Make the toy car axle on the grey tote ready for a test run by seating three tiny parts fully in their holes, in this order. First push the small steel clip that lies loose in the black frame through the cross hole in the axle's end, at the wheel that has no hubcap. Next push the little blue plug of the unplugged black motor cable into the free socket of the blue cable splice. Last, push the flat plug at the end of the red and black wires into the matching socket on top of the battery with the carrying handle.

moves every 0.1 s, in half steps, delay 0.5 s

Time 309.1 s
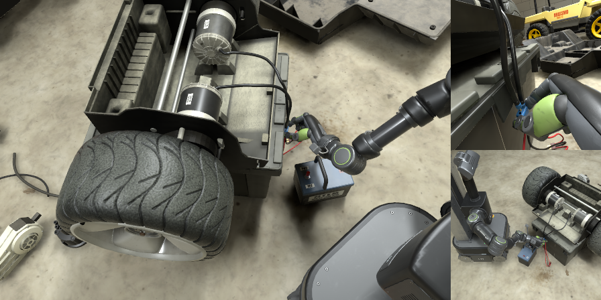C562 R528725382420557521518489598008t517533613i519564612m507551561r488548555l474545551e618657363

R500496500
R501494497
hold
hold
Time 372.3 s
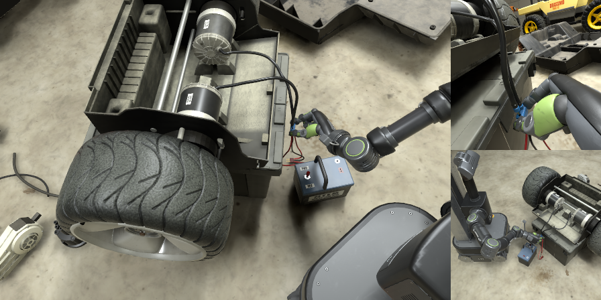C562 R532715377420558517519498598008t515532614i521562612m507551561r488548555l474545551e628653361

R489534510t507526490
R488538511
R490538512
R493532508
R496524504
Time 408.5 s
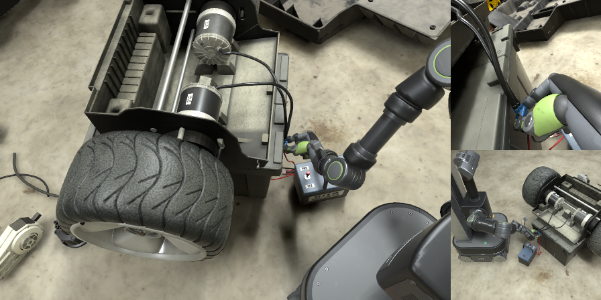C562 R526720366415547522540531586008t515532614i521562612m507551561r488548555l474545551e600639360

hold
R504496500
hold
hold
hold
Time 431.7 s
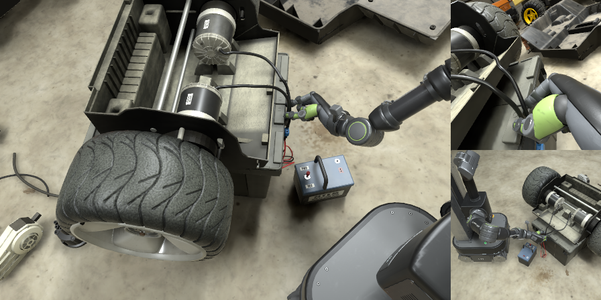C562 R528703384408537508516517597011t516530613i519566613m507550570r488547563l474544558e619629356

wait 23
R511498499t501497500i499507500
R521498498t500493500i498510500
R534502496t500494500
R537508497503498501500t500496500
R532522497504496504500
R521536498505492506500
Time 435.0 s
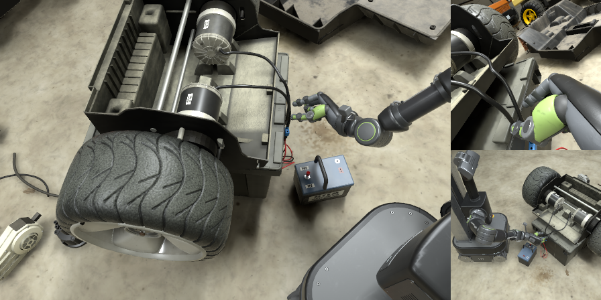C562 R534704383408537508515517597020t516525613i518572613m507550570r488547563l474544558e625630355

R504516500
R502506499
hold
hold
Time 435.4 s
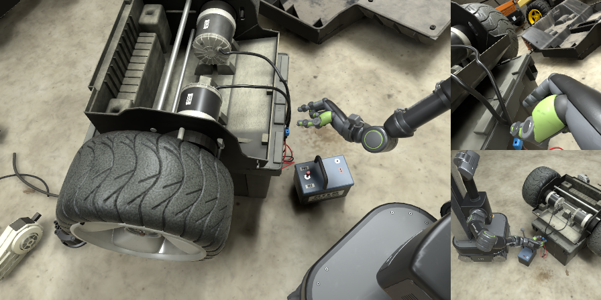C562 R538713383405532504509514599021t516524613i518572613m507550570r488547563l474544558e628641359

hold
R494510492496494504500
R488522486488486508500
R485530483483484511500
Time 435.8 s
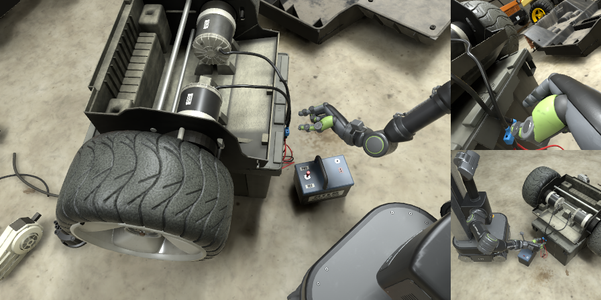C562 R539716384405531502507513599021t516524613i518572613m507550570r488547563l474544558e628643359

R483530484483484511500
R486524485485486510500
R490518489488488508500
R495510494
hold
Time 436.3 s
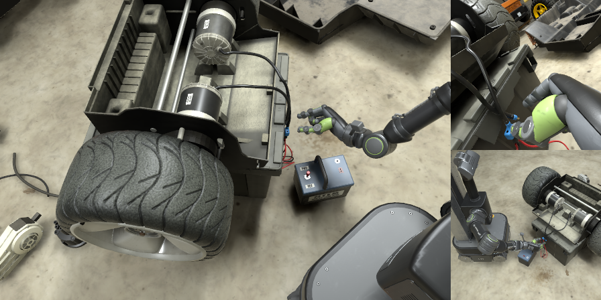C562 R537719382404527495500518598021t516524613i518572613m507550570r488547563l474544558e628646360

hold
hold
R496498497
R493496495
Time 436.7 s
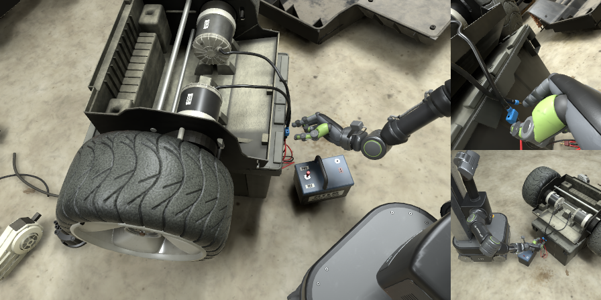C562 R534724379403520485490527596021t516524613i518572613m507550570r488547563l474544558e626650361

R489496492
R486496494
R484498495
R484498499
R485500501498500501500
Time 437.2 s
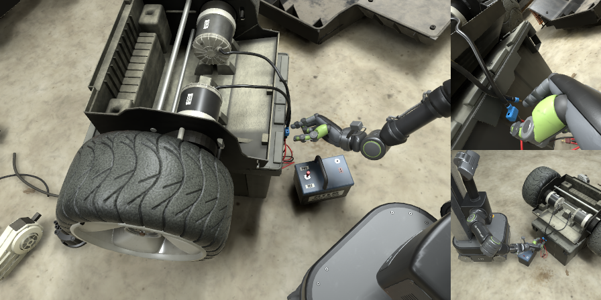C562 R534724378403520484490527596021t516524613i518572613m507550570r488547563l474544558e626649361

R487498502
R493500499
R497498499
hold
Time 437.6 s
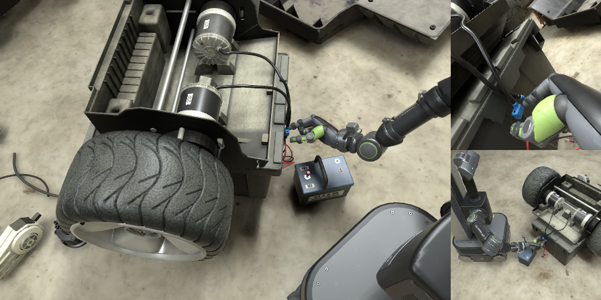C562 R531724377403520484490527596021t516524613i518572613m507550570r488547563l474544558e623649362

hold
hold
hold
hold
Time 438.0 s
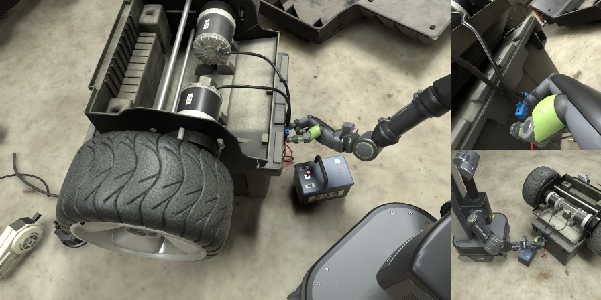C562 R529724378403519484490528595021t516524613i518572613m507550570r488547563l474544558e622650362

R498498501
hold
hold
hold
hold
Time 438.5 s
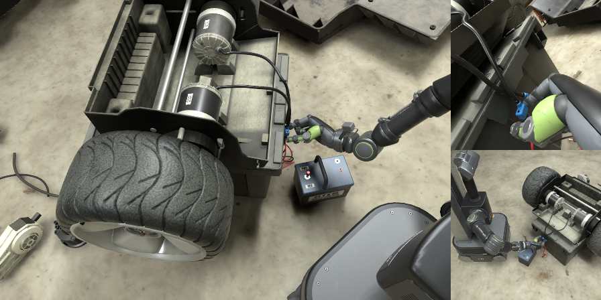C562 R529723378403519484490528595021t516524613i518572613m507550570r488547563l474544558e622650362

Rt500505500i501494499
hold
Rt500505500i501493499
Rt500504500i501494499
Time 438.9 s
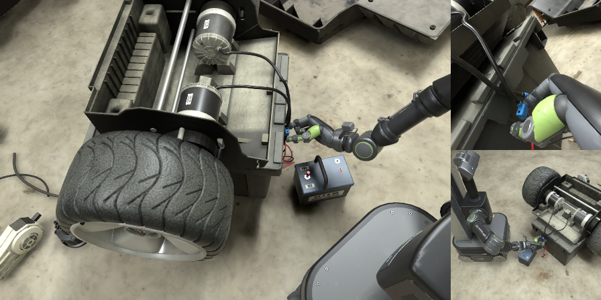C562 R529723378403519484490528595021t516524613i518572613m507550570r488547563l474544558e621649362

Rt500501500i500498500
Rt501506498i501496499
Rt501511497i501492498m500500497r500500498l500500498
Rt501512496i501489497l501500498
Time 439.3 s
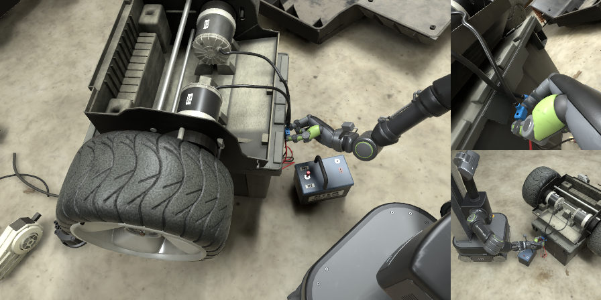C562 R529723378403519484490528595012t516528613i519564612m507550570r488547563l474544558e621649362

Rt501511497r500500498
Ri502489497m500500497r500500498l501500498
Rr500500498
Rt502511497m500500497r500500498l500500498
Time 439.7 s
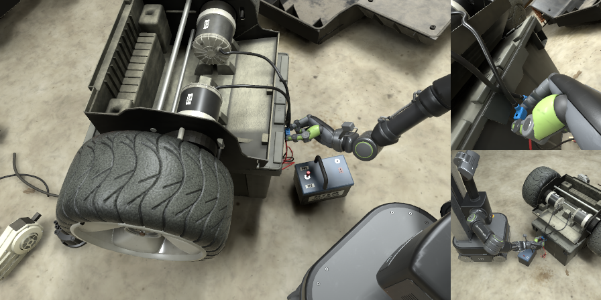C562 R529723378403519484490528595011t516529613i519562612m507550570r488547563l474544557e621649362

hold
Rt503513496i502487496m500500498r500500498l500500498
Rt503518494i503483494m500500498r500500498
Rt503519494i503482494m500500498r500500498l500500498
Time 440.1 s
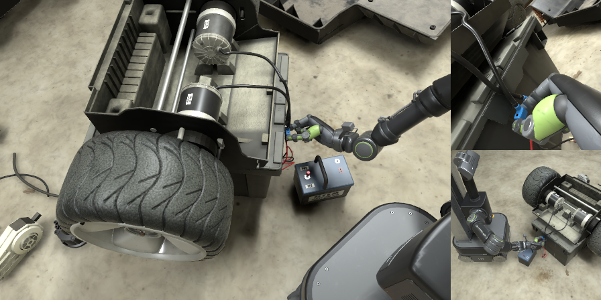C562 R529723378403519484490528595010t516530613i519562612m507550566r488547561l475544555e621649362

Rt503520493m500500498r500500498
Ri499482493r500500498l500501499
hold
Rt507520493i495483493r500501499
hold
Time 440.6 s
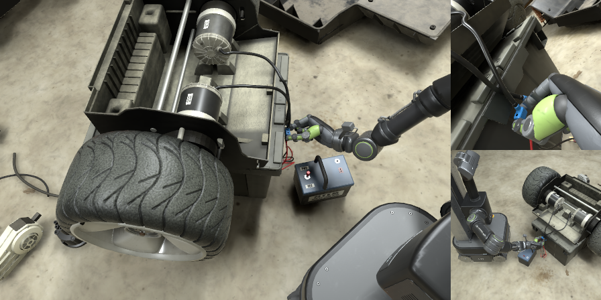C562 R529723378403519484490528595010t516530613i522561612m507550563r488547558l475544553e621649362

Rt508520493i495482492
hold
Rt508520493i498482493r499500499
hold
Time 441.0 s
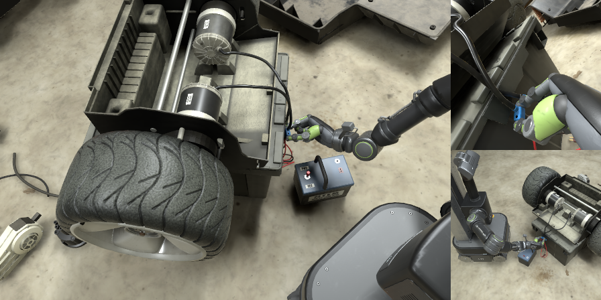C562 R529723378403519484490528595008t514531612i528559612m507550562r488547556l475545551e621649362

Ri502483494
hold
Rt502521493
Ri498481493
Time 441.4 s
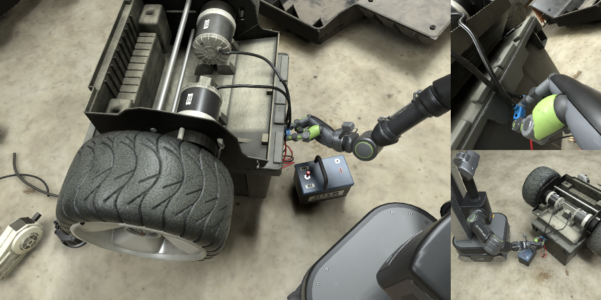C562 R529723378403519484490528595009t517530613i523561612m507550562r488548556l475545551e621649362

hold
Ri497480492l500501500
Ri498482493
Rt504521492i499483493
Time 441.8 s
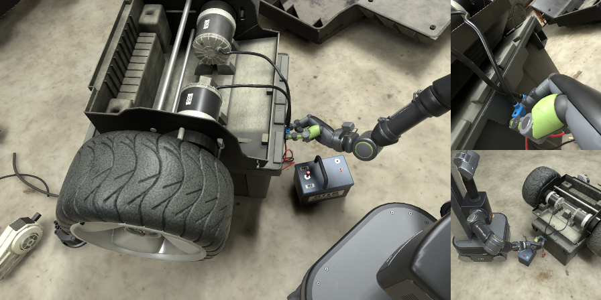C562 R529723378403519484490528595010t521530613i526561612m507550562r487548555l474545551e621649362

Ri503486495
hold
Rt504521492i496481492
hold
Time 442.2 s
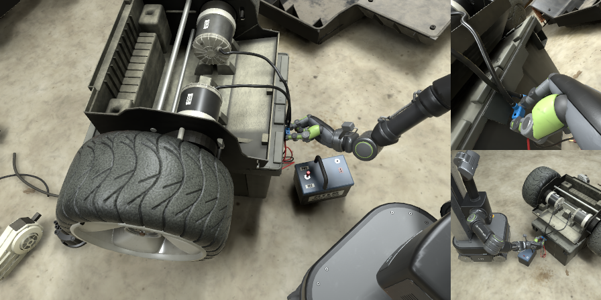C562 R529723378403519484490528595010t519529614i521560612m507550562r487548555l474545551e621649362

Rt503519493i501481493
Ri503483494
hold
hold
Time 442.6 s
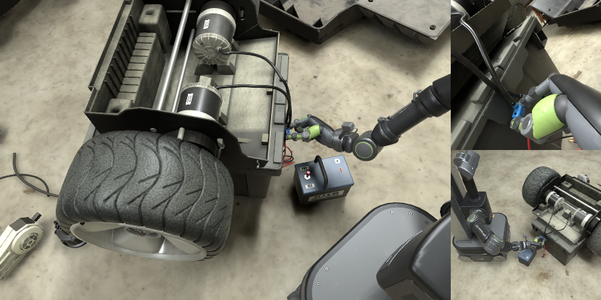C562 R529723378403519484490528595009t520531613i523562612m507550562r487548555l474546551e621649362

hold
R508498498
R517496498t501520493
R524496499
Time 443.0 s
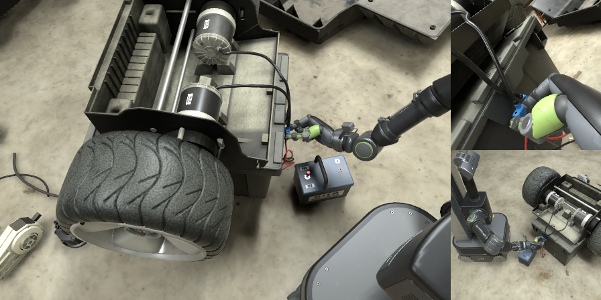C562 R529723378403519484490528595010t521530613i520561612m507550562r487548555l474546551e621649362

R528496502502502499500
R524498508504504498500
R519498515505506497500t500520493i503482494
R511500521506510495500
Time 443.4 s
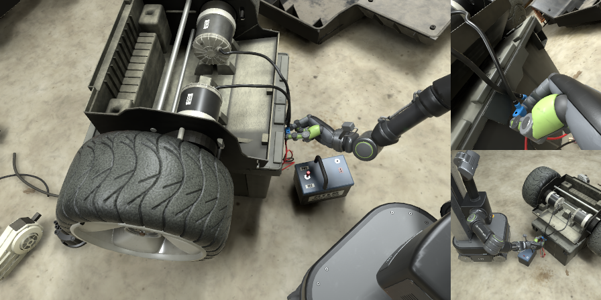C562 R530723378403519484490528595010t521530613i519561612m507550562r487548555l474546551e623649362

R507498528508512494500
R505498531510514493500
R503498532510514493500
R503500528508512494500
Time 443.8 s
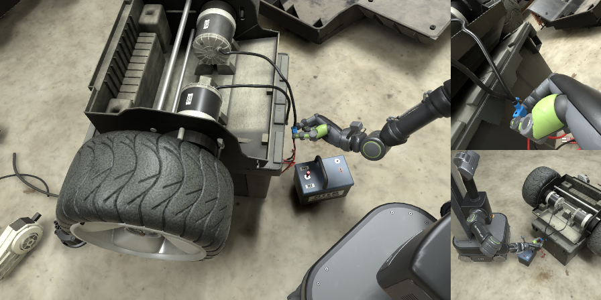C562 R535723379403520486492527596010t520530613i519562612m507550562r487548555l474546551e627649361

R501500520507508496500
R501498511
R500498504502502499500
hold
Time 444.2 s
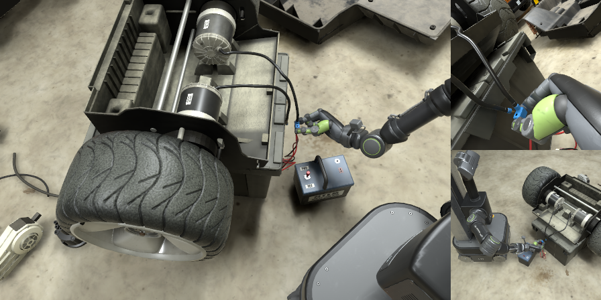C562 R536723384403524494500522597010t517530613i519561612m507550562r487548555l474546551e626648361

hold
hold
R496506497509500500500
R492512497519500502500
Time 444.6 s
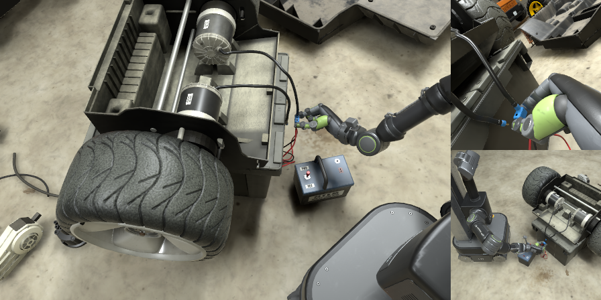C562 R536723388404527501506517598010t517530613i520561612m507550562r487548555l474546551e624648361

R490516498524500503500
R489514496524500503500
R492512497521500503500
R495510498516500501500
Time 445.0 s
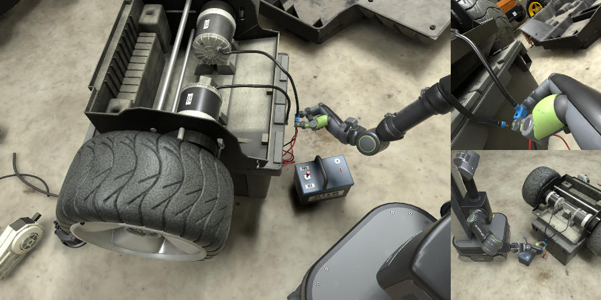C562 R536723388404527502506516599010t517530613i520561612m507550562r487548555l474546551e623648361

R497504499509500500500
hold
hold
R499500498
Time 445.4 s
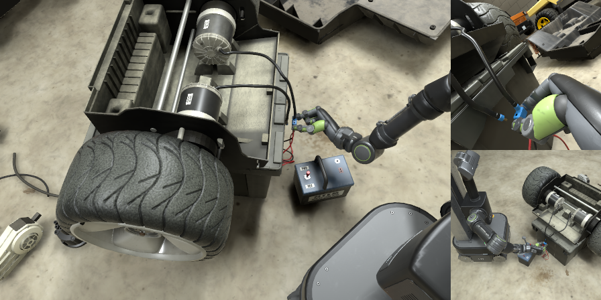C562 R535726388403525506506502600010t517530613i520561612m507550562r487548555l474546551e618652363

hold
R497500499
R492500497502500499500
R485502496
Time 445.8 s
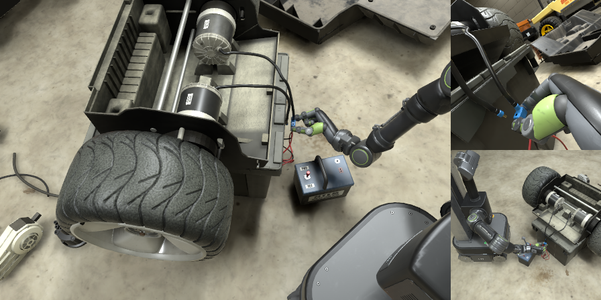C562 R534727388403524507506496600010t517530613i520561612m507550562r487548555l474546551e615655363

R483502497
R485500496
R487500496500498500500
hold
R495500498
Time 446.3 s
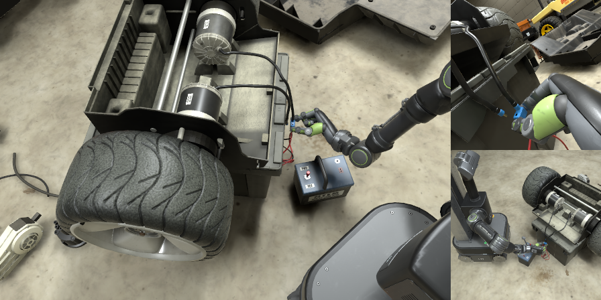C562 R533728388403525507506496600010t517530613i520561612m507550562r487548555l474546551e613655363

hold
hold
hold
R500496500
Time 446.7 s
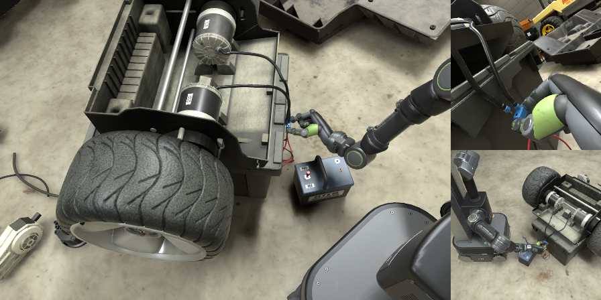C562 R530728387403525506505496600010t517530613i520561612m507550562r487548555l474546551e611656363

R500494500
R500492500
R500492500
hold
hold
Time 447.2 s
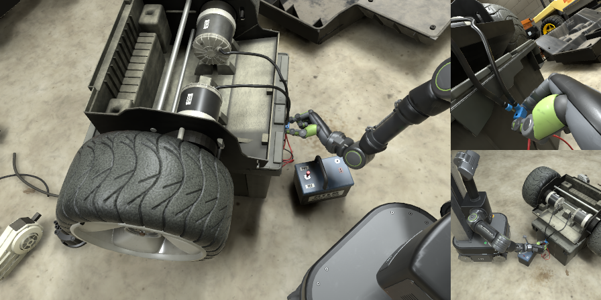C562 R530728387403525506505496600010t517530613i520561612m507550562r487548555l474546551e611656363

hold
hold
R500496500
R500494500
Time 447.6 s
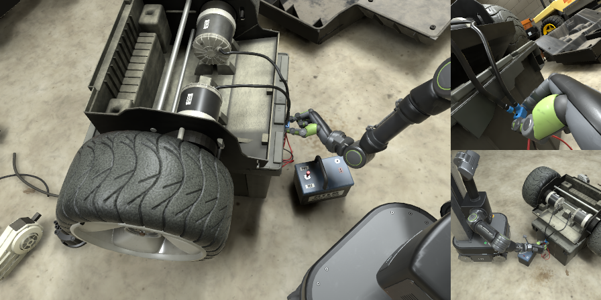C562 R530727387403525506505496600010t517530613i520561612m507550562r487548555l474546551e612655363

R500492500
hold
R500496500
hold
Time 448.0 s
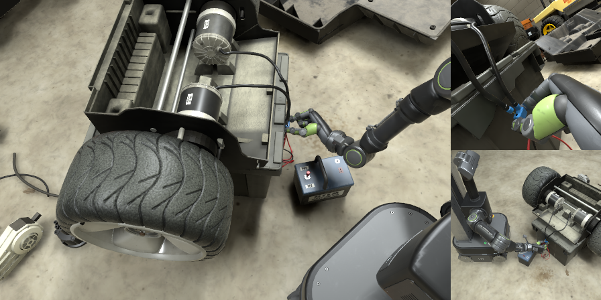C562 R530727387403525506505496600010t517530613i520561612m507550562r487548555l474546551e612655363

hold
hold
R499502498
R499504498
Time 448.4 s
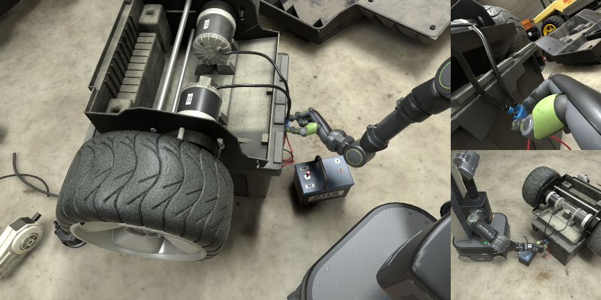C562 R530726387403525506505496600010t517530613i520561612m507550562r487548555l474546551e612655363

R500506500
R500506500
R498504501
R496500502
R496498502
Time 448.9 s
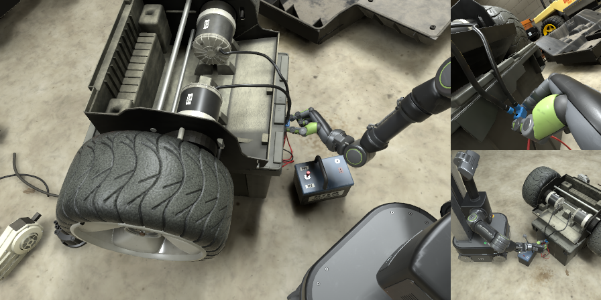C562 R529726387403525506505496600010t517530613i520561612m507550562r487548555l474546551e612655363

hold
hold
hold
R500496500
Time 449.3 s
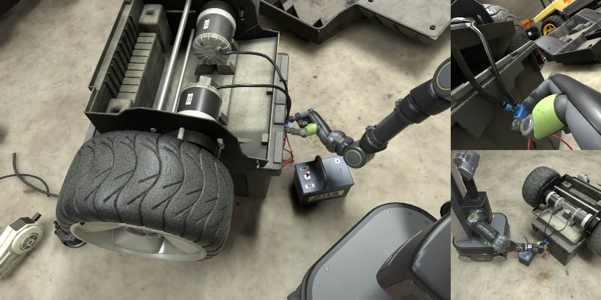C562 R529727387403525506505496600010t517530613i520561612m507550562r487548555l474546551e611656363

R500494500
R500492500
R500492500
hold
hold
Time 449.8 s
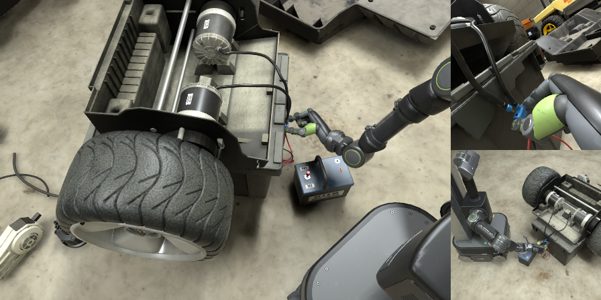C562 R529727388403525506505496600010t517530613i520561612m507550562r487548555l474546551e611655363

hold
R499496498
hold
R499494498
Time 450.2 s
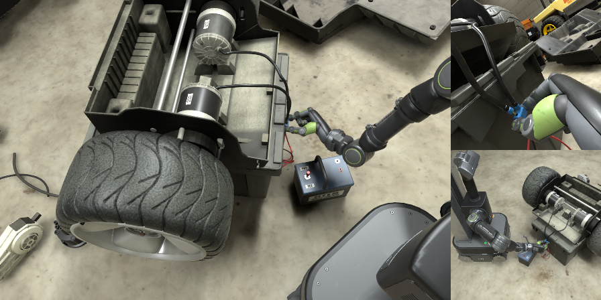C562 R529726388403525506505496600010t517530613i520561612m507550562r487548555l474546551e612655363

hold
R500496500
hold
hold
hold
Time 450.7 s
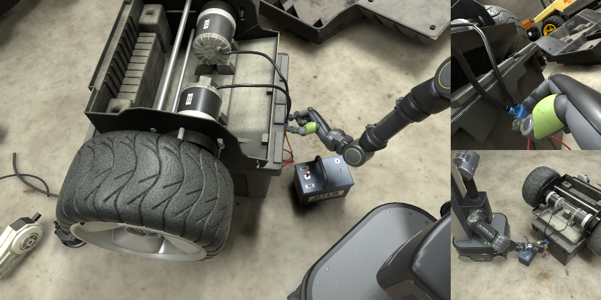C562 R529726388403525506505496600010t517530613i520561612m507550562r487548555l474546551e612654363

R500496500
R501496497
R501494497
hold
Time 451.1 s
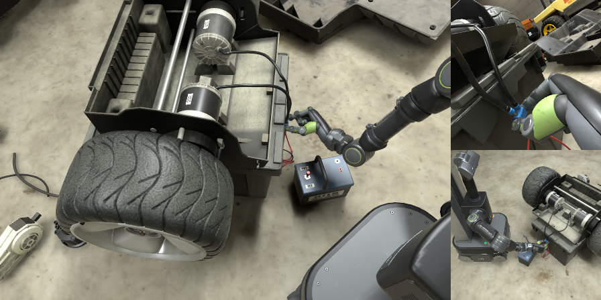C562 R529725388403525506505496600010t517530613i520561612m507550562r487548555l474546551e612654363

hold
hold
R499492498
R500488496
R501486493
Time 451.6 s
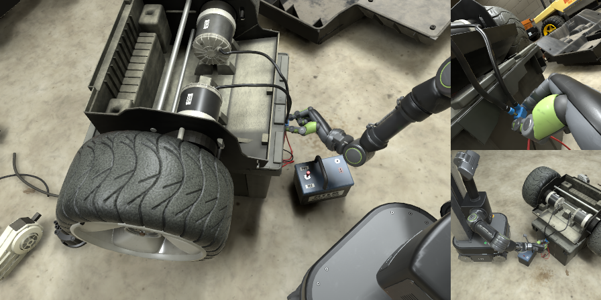C562 R529725387403525506505496600010t517530613i520561612m507550562r487548555l474546551e612654363

R502486495
R502486495
R502486495
R504488494
